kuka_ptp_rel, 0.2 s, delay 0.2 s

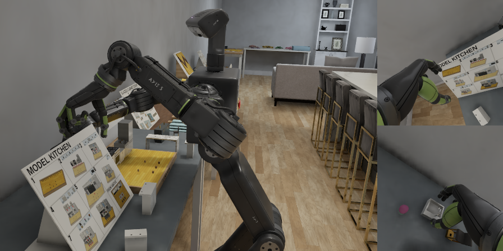R joints 74 -9 -91 54 40 -71 78, 590 110 20, 0 1 -100, 100 -9 0, 63, tips 15 8 124, 24 87 126, 6 85 126, -10 40 66, -22 39 60. L joints 95 109 -59 117 93 -89 19, 301 499 316, -1 0 -100, -98 -17 1, 73, tips 15 -3 125, 24 -91 126, 7 -91 125, -10 -40 66, -21 -39 60. Torso joints 457. Base. Camera -83 1331 598, 14 -95 -28, -99 -15 4

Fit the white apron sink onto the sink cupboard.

R: PTP_REL {A1 -0.68, A2 -0.15, A3 -0.20, A4 -0.64, A5 -0.50, A6 0.67, A7 0.10}
R: GRIP(49.1)
R: SET_thumb({thumb_x 0.0, thumb_y 2.0, thumb_z 0.0})
R: SET_index({index_x 0.0, index_y -1.6, index_z 0.0})
R: SET_middle({middle_x 0.0, middle_y -4.4, middle_z 0.0})
L: GRIP(73.0)
